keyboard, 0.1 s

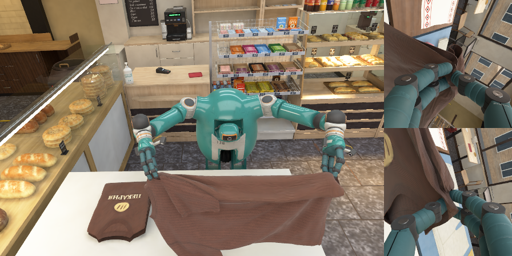R -172 626 678, 27 44 -86, -21 -84 -50, 0, tips 0 -6 146, 12 9 148, -12 6 147. L 446 628 646, -33 44 -84, 17 -84 -51, 0, tips 0 10 145, 12 -3 146, -12 -3 148. Base. Camera 1910, -3 54 84, 100 5 0

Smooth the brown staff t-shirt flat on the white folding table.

R> f9 w12 i2 q1 L> d1 f9 w13 i3 e1 thumb 0 -2 -2 index 0 2 -1 middle 0 2 -1
